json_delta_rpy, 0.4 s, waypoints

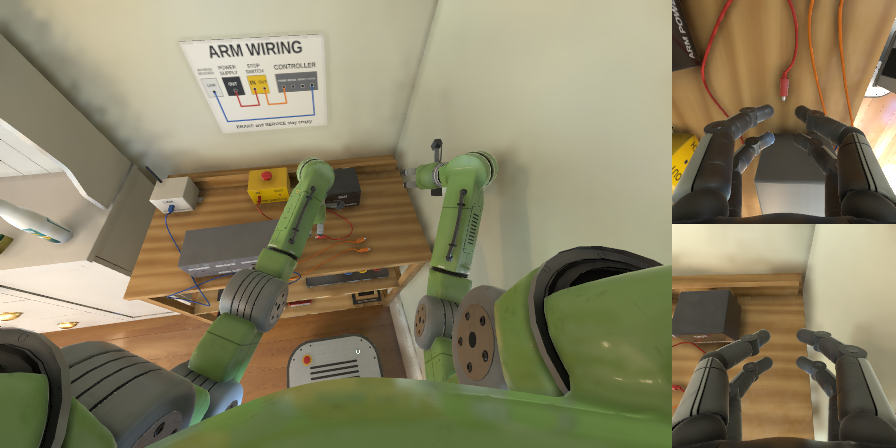R 561 -330 216, 67 0 -74, 0 -100 0, 28, tips 18 -22 147, 18 22 147, -18 22 147, -18 -22 147. L 506 12 81, 2 11 -99, -100 2 -2, 23, tips 18 19 147, 18 -19 147, -18 -19 147, -18 19 147. Base. Camera 100 -11 734, 53 -7 -85, -14 -99 0

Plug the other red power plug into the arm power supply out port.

{"right": {"position": {"x": 0.7, "y": 0.7, "z": -0.1}, "rotation": {"roll": 0.0, "pitch": 0.1, "yaw": 0.0}, "grip": 0.22, "thumb": {"thumb_x": 0.0, "thumb_y": -0.1, "thumb_z": 0.0}, "index": {"index_x": 0.0, "index_y": 0.1, "index_z": 0.0}, "middle": {"middle_x": 0.0, "middle_y": 0.1, "middle_z": 0.5}, "ring": {"ring_x": 0.0, "ring_y": -0.5, "ring_z": -0.3}}, "left": {"position": {"x": 3.6, "y": -0.4, "z": -65.3}, "rotation": {"roll": -0.5, "pitch": 1.3, "yaw": -1.6}, "index": {"index_x": 0.0, "index_y": -0.2, "index_z": 0.0}, "middle": {"middle_x": 0.0, "middle_y": -0.1, "middle_z": 0.0}, "ring": {"ring_x": 0.0, "ring_y": 0.1, "ring_z": 0.0}}, "base": {"forward": 0.1, "left": 0.0, "turn_left": 0.0}}
